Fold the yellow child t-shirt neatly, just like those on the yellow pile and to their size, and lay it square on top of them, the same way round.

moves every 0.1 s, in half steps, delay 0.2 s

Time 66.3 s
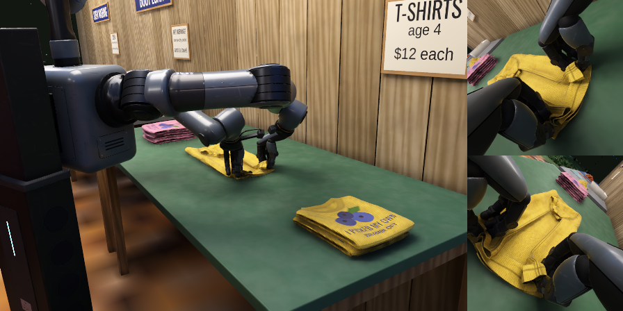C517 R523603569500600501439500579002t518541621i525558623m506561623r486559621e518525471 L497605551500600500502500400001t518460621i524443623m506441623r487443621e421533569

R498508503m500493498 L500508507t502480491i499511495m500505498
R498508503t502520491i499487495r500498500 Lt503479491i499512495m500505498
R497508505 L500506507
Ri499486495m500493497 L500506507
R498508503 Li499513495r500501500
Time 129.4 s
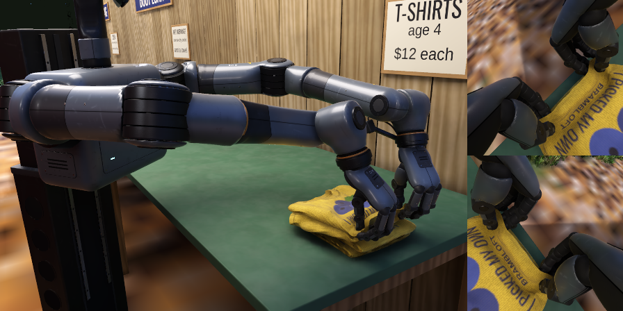C517 R562590430482595525575529441002t512541622i524557624m506561625r487554621e472523386 L586592446483595525470471591002t519460622i525441625m506442625r487447621e527525519

R502502497t504491502i500505500m500501499r499507499 L502500497t498508502i500497500m500496500r499492500
R504502498t504492502i500503500m500499499r499506500 L502500497i500499500m500498500
R504500498t503488502i501507501m500505500r499507500 L501502494t498511501i501494500m500494500r499492500
R504500498t501493500i500503500m500502500r500504500 Lt498506500i500499500m500499500r500498500
R504502498t500494500i500505500m500505500r499506500 L500500496t499506500i500495500m500495500r499494500
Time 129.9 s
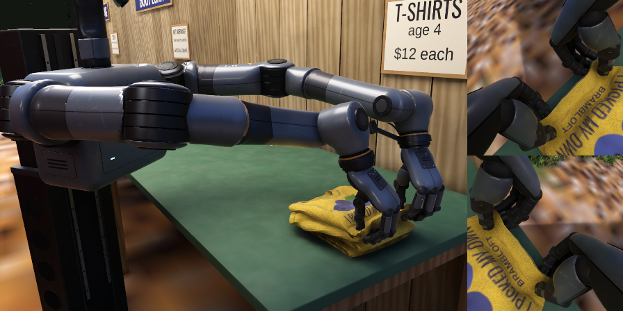C517 R563591429482595525576529441012t517533624i525561624m506561624r486561621e472523386 L587592445483595525470471591012t517467624i525439625m506439625r486440621e527525517

R504502498t499499500i500501500m500501500r500502500 L500500496t500500499i500499500m500499500r500498500
Rt499497500i500504500m500505500r500505500 L501500494t501503500i500495500m500495500r500494500
R504500498i500502500m500503500r500502500 L503502495t501501500i500498500m500498500r500499500
R504500498t500496500i500505500m500505500r500504500 L502502497t500505500i500495500m500495500r500495500
R504500498r500503500 L501502498
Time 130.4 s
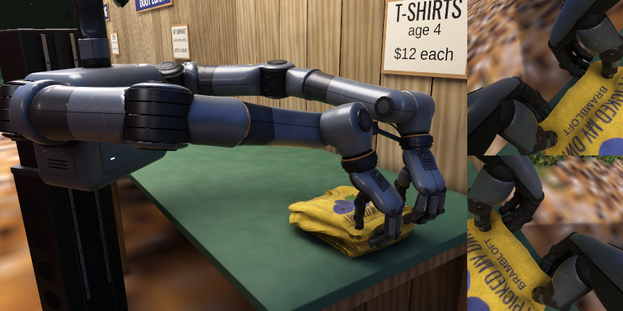C517 R564591428482595525576529441025t517526624i525567625m506567624r486568621e473523387 L587593444483595525470471591024t517473624i525433625m506433625r486432621e527526515

Ri500502500 L499500497
R500500500
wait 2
R498492499 L500492500
R497482498498500499500 L501482503
R496470500 L501468505498500499500
